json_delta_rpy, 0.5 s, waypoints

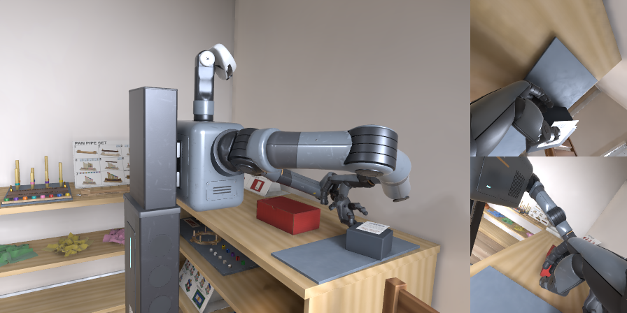R 430 -173 936, -21 32 -92, -8 93 35, 14, tips 17 31 124, 25 62 124, 6 62 125, -13 40 66. L 646 -151 840, -20 -98 0, 0 0 100, 39, tips 17 -19 123, 26 -75 125, 6 -75 124, -13 -40 67. Base. Camera -354 -895 1216, 50 86 -13, 87 -50 3

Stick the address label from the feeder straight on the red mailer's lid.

{"right": {"position": {"x": -0.1, "y": -0.7, "z": -0.3}, "rotation": {"roll": 0.1, "pitch": 0.1, "yaw": -0.1}, "thumb": {"thumb_x": 0.1, "thumb_y": -0.3, "thumb_z": 0.0}, "index": {"index_x": 0.0, "index_y": -0.4, "index_z": 0.2}, "middle": {"middle_x": 0.0, "middle_y": 0.1, "middle_z": 0.2}, "ring": {"ring_x": 0.0, "ring_y": -0.7, "ring_z": 0.6}}, "left": {"position": {"x": 1.3, "y": -2.4, "z": 1.7}, "rotation": {"roll": 0.2, "pitch": -0.1, "yaw": 0.0}, "grip": 0.39, "thumb": {"thumb_x": 0.1, "thumb_y": -0.9, "thumb_z": 0.0}, "index": {"index_x": 0.0, "index_y": 1.0, "index_z": 0.0}, "middle": {"middle_x": 0.0, "middle_y": 1.2, "middle_z": 1.0}, "ring": {"ring_x": 0.0, "ring_y": 0.0, "ring_z": -0.6}}}
